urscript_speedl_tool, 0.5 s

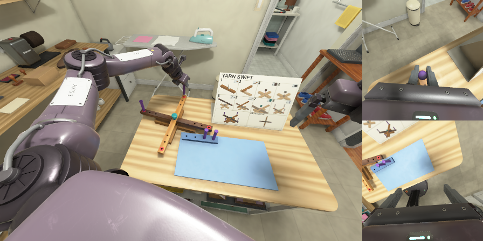R 355 266 184, 0 100 0, 88 0 -47, 110. L 25 476 678, 38 82 43, 75 0 -66, 19. Base. Head 28 51. Camera 642, 0 78 63, 100 0 0

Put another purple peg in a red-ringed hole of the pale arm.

speedl(in_tool([0.000, 0.001, 0.000, 0.00, 0.00, 0.00]), a=5) # right
rq_move(0) # right
speedl(in_tool([-0.012, 0.000, 0.016, 0.00, 0.00, 0.00]), a=5) # left
rq_move(255) # left
set_base([0.000, 0.000, 0.000])
set_head([0.00, 0.00])
